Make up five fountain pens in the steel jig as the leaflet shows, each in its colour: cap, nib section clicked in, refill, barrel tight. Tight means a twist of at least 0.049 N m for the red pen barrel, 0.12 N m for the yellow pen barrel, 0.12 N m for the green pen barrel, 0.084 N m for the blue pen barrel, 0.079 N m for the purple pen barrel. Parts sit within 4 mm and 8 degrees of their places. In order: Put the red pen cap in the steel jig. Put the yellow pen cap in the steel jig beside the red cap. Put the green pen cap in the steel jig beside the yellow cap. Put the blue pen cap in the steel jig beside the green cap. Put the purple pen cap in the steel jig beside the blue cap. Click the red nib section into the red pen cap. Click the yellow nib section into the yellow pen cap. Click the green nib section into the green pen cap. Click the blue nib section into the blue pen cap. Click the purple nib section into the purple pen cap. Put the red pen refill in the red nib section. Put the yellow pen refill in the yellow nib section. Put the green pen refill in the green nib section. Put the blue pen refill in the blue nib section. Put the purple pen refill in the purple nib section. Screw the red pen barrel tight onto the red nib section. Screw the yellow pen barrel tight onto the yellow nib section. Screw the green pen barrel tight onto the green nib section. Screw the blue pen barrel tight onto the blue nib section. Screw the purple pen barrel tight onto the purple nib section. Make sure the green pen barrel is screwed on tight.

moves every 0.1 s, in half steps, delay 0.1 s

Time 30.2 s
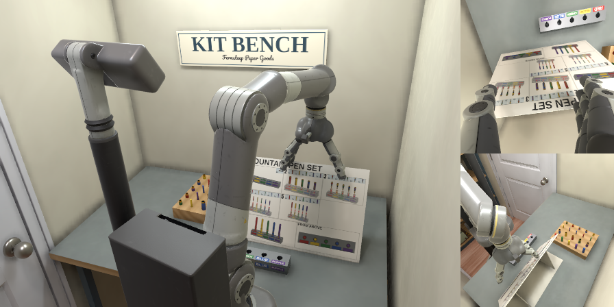C526 R558641507500600500416500554152t500408676i530590678m500590678r470590678e500561428

hold
R500496500
R500486500e500486500
R500472500e500470500
R500460500e500460500
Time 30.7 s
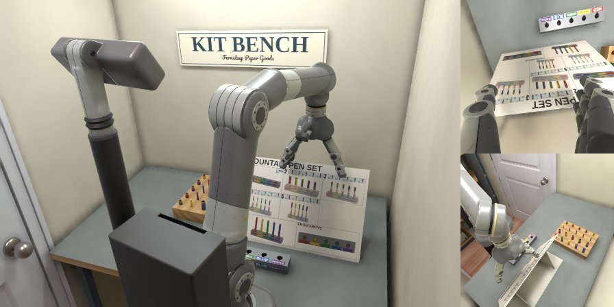C526 R558638507500600500416500554152t500408676i530590678m500590678r470590678e500560428

R500452500e500458500
R500448500e499458498
R500454500e500460500
R500460500e500460500
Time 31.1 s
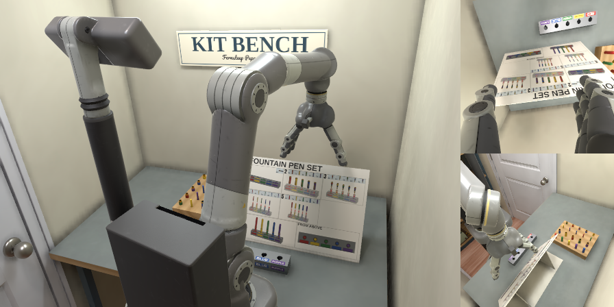C526 R558627507500600500416500554152t500408676i530590678m500590678r470590678e500551427

R500462500e500460500
R500460500e500460500
R500460500e500460500
R500460500e500460500
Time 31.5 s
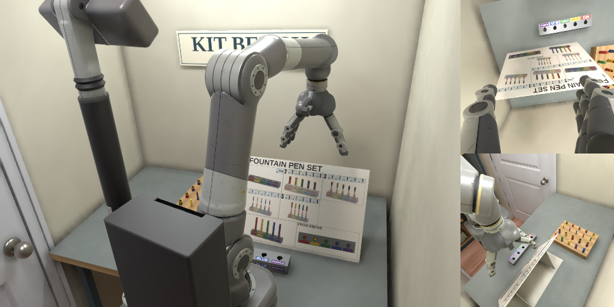C526 R558619507500600500416500554152t500408676i530590678m500590678r470590678e500542427

R500462500e500460500
R502460499e500460500
R502462499e500460500
R500470500e500460500
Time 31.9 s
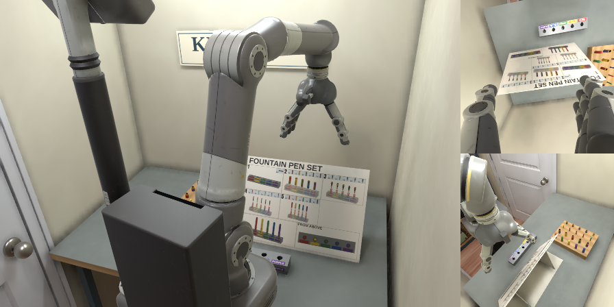C526 R558610507500600500416500554152t500408676i530590678m500590678r470590678e500533427

R498482501e500470500
hold
hold
hold
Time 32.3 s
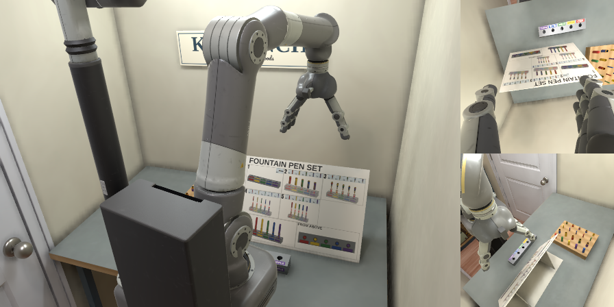C526 R558607507500600500416500554152t500408676i530590678m500590678r470590678e500527428

hold
hold
B498500500
B490500500
B479500500
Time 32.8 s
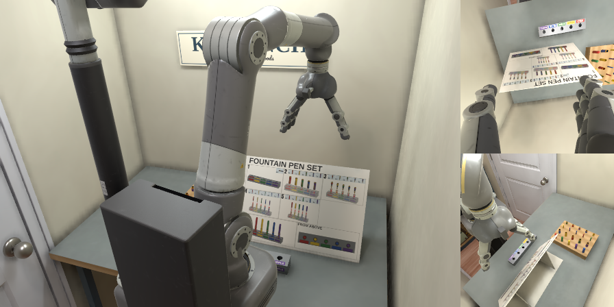C526 R558607507500600500416500554152t500408676i530590678m500590678r470590678e500527427

B467500500
B457500500
B449500501
B442500501
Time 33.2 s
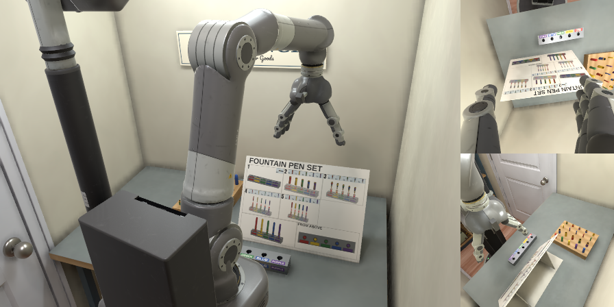C526 R550607496500600500416500554152t500408676i530590678m500590678r470590678e493527416

B438500501
B436500500
B436500500
B439500500
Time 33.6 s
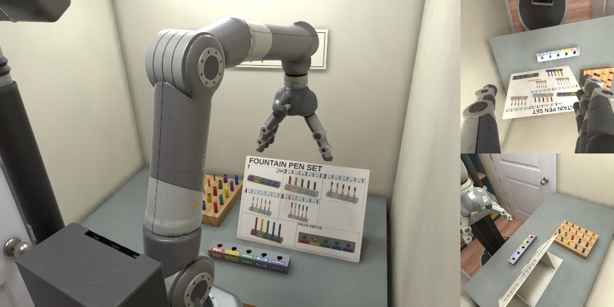C526 R536607473500600500416500554152t500408676i530590678m500590678r470590678e478527394

B444500501
B451500501
B460500500
B470500500
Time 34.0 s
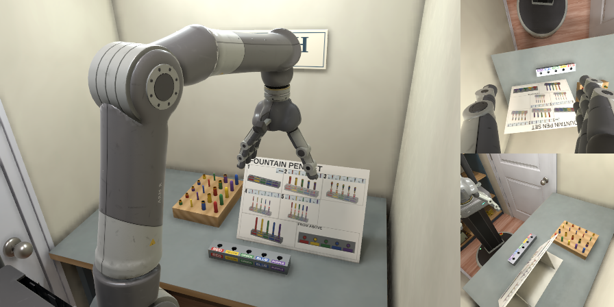C526 R522606452500600500416500554152t500408676i530590678m500590678r470590678e465527373

B482500500
B493500501
B499500505
B501500513
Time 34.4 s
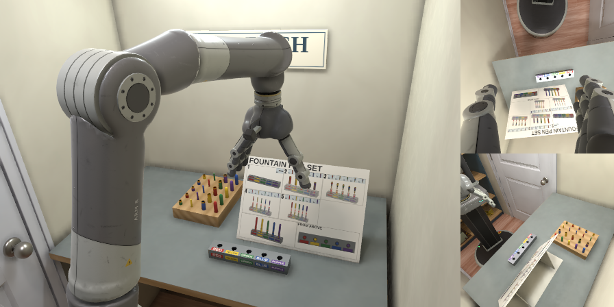C526 R517606445500600500416500554152t500408676i530590678m500590678r470590678e460527365

B501500523
B500500532
R498500501 B500500540
B500500548
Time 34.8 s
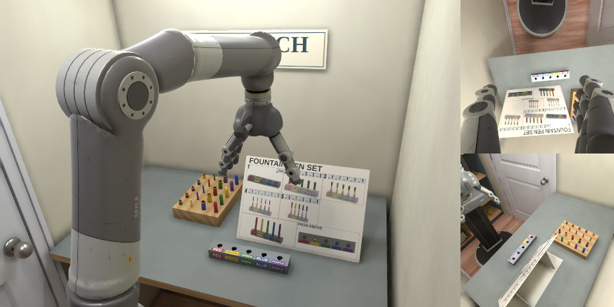C526 R510607450500600500413500549152t500408676i530590678m500590678r470590678e458527367

B500500555
R498500501 B500500561
B500500567
B500500572
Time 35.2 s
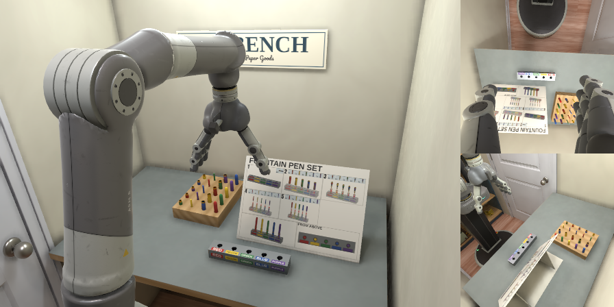C526 R490607460500600500406500534152t500408676i530590678m500590678r470590678e452527370

B500500575
B500500578
B500500580
B500500580
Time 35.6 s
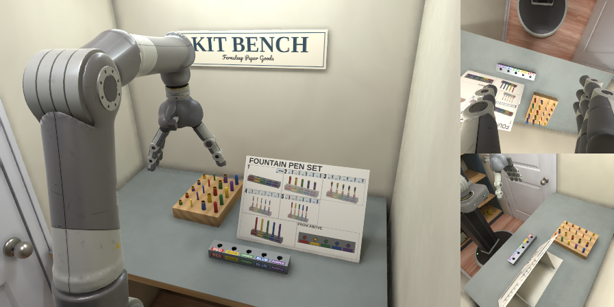C526 R459607469500600500401500511152t500408676i530590678m500590678r470590678e444527372

B500500580
B500500579
B500500577
B500500573
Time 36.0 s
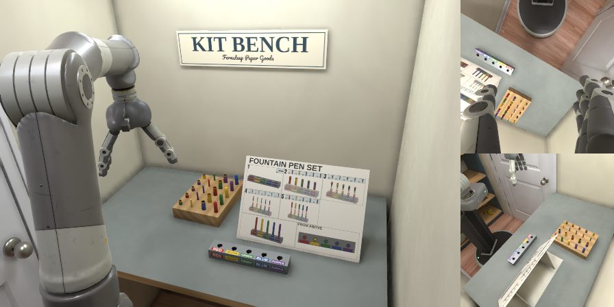C526 R426607470500600500401500486152t500408676i530590678m500590678r470590678e434527373

B500500569
B500500564
B500500558
B500500551
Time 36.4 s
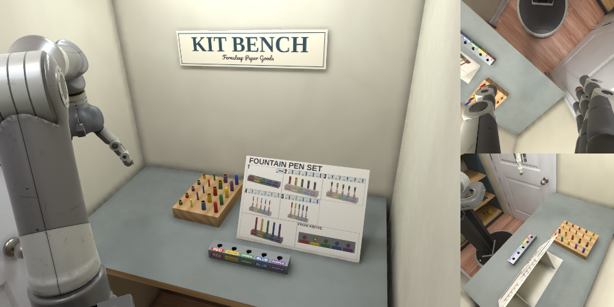C526 R397607465500600500406500466152t500408676i530590678m500590678r470590678e426527371

B500500544
B500500536
R502500501 B500500527
B500500518
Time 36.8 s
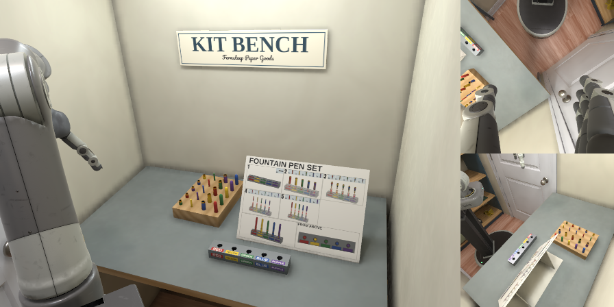C526 R379607458500600500412500453152t500408676i530590678m500590678r470590678e421527369

R504500502 B500500509
B503500498
B512500486
B523499473
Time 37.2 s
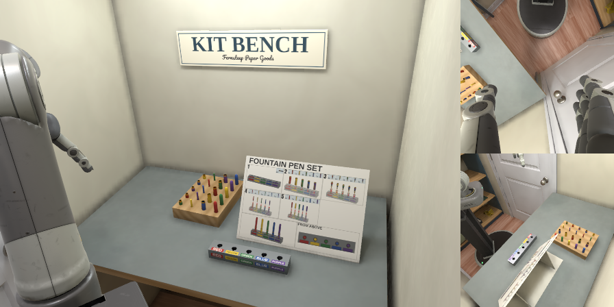C526 R376606456500600500413500450152t500408676i530590678m500590678r470590678e420527369

B534499461
R502502505 B544498452
B552497442
B558496435
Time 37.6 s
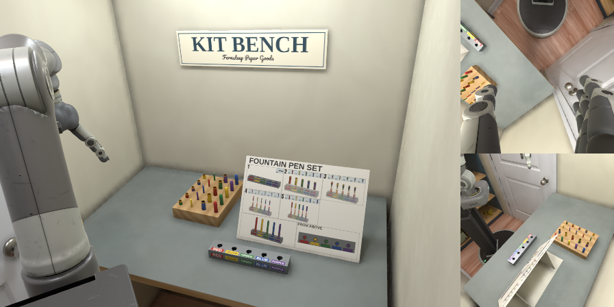C526 R382607472500600500409500458152t500408676i530590678m500590678r470590678e418527383

B562496432
R502500501 B565496430
B565496429
B562496431
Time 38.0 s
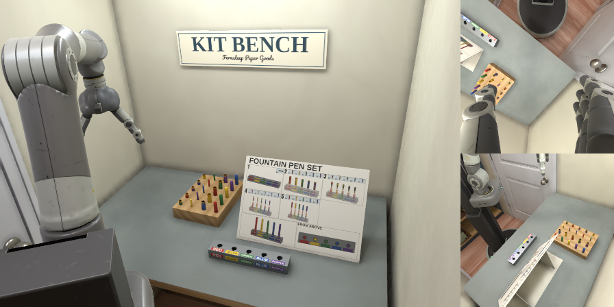C526 R403607508500600500402500480152t500408676i530590678m500590678r470590678e418527411

B557496436
B551497444
B543498455
B534498464
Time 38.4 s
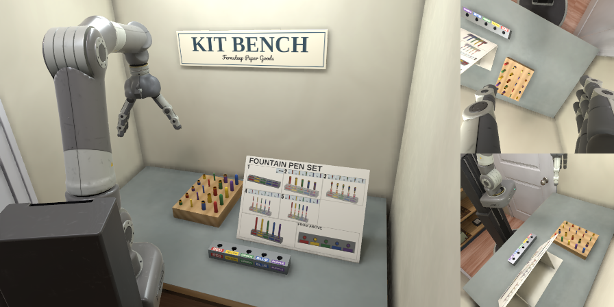C526 R428607535500600500400500500152t500408676i530590678m500590678r470590678e423527437

B523499475
R500498496 B511499489
R496498496
hold
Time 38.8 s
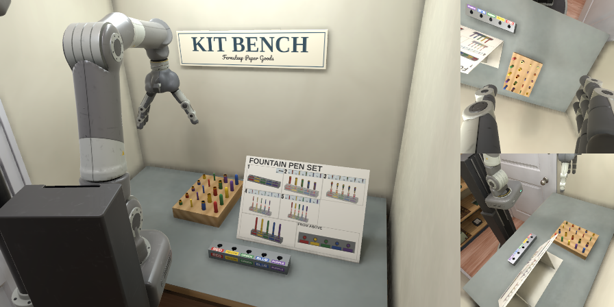C526 R439607545500600500400500508152t500408676i530590678m500590678r470590678e426527447

hold
hold
hold
hold
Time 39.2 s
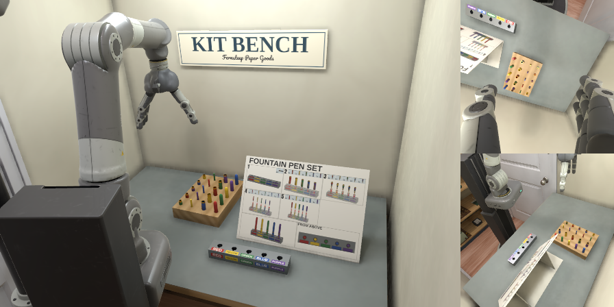C526 R439607545500600500400500508152t500408676i530590678m500590678r470590678e426527447

Ri500501500r500501500 B500500500
Ri500508497r500508497
Ri500517491r500517491
Ri500528483r500528483
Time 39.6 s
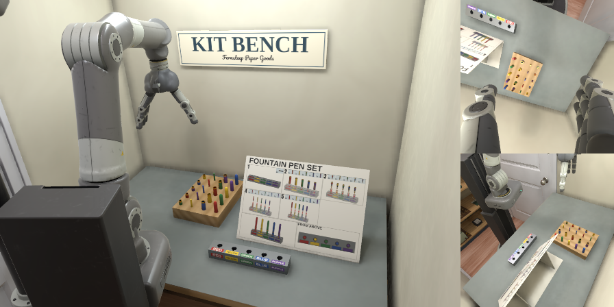C526 R439607545500600500400500508152t500408676i530593677m500590678r470593677e426527447

hold
Ri500515488r500515488
Ri500508493r500508493
hold
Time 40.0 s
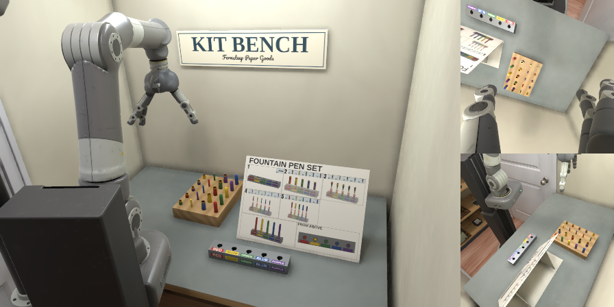C526 R439607545500600500400500508152t500407676i530619662m500590678r470619662e426527447

hold
R502504502t500506500m500494500
R504508502500502500500t500512500m500488500
R506516503500506500500t500511500m500489500
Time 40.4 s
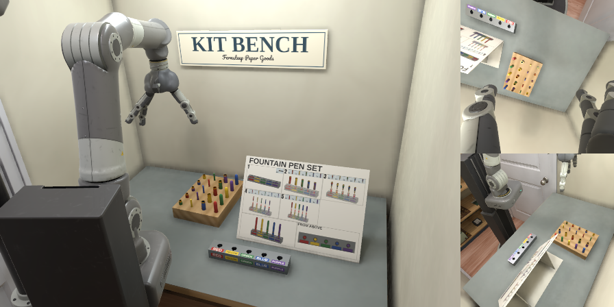C526 R439607545500600500400500508152t500409676i530625657m500588678r470625657e426527447

R511522507500510500500t500510499m500490499
R515530511500512500500t500508499m500489499
R519536512500516502500t500507500m500489500
R523546516502522502500t500506500m500488500
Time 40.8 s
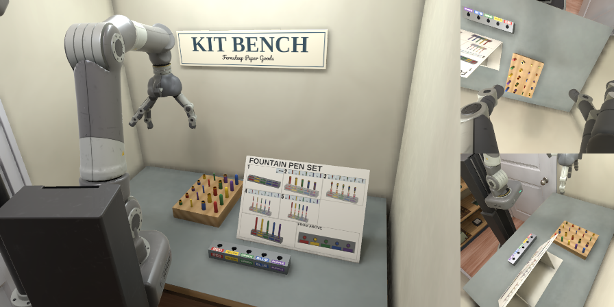C526 R441612546500600500401500515126t500423676i530625657m500572678r470625656e427528450

R526552518502526502500t500507500m500488500
R526556518500530502500t500508500m500488500
R528558518500534502500t500508499m500488500
R528560520502536500500t500509499m500488500
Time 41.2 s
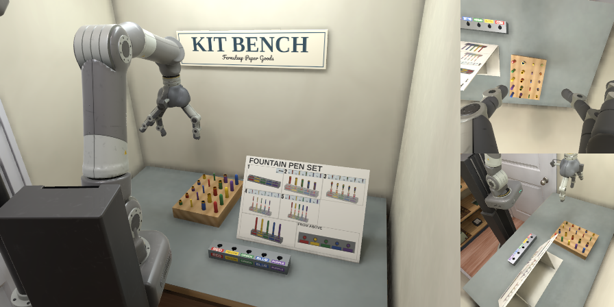C526 R447623550498600500406498534104t500431676i530625657m500558678r470625656e429530456

R528558520504538500500t500509500m500488500
R528558520504538502500t500509500m500488500
R528558518502538502500t500510500m500488500
R528558518502538502500t500510500m500488500
